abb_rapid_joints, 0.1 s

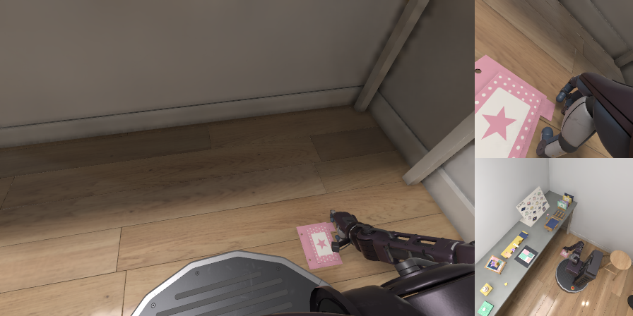R joints -4 64 -56 85 -27 -25 111, 299 -390 13, 0 0 -100, 98 -21 0, 27, tips 13 12 91, 13 66 92, 5 36 62, -8 34 55, -18 33 50. Torso joints 64. Base. Camera 121 -20 775, 57 -14 -81, -24 -97 0
MoveAbsJ [-4.4,63.8,-55.8,84.8,-26.9,-24.6,111.1], vmax, fine, tool0;
g_MoveTo 26.5;
Set_thumb [12.5,12.1,90.6];
Set_index [13.4,66.1,91.7];
Set_middle [5.4,36.3,62.5];
Set_ring [-8.4,33.6,55.2];
Set_little [-17.9,33.1,49.8];
Set_torso [63.6];
Set_base [0.0,0.0,0.0];

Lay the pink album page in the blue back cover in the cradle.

MoveAbsJ [-2.4,62.3,-55.7,80.1,-30.8,-17.1,108.8], vmax, fine, tool0;
g_MoveTo 26.8;
Set_thumb [11.7,11.9,90.7];
Set_index [13.5,66.2,91.6];
Set_middle [5.3,36.4,62.2];
Set_ring [-8.4,33.6,55.6];
Set_little [-17.7,33.1,49.8];
Set_base [0.1,-0.1,0.0];
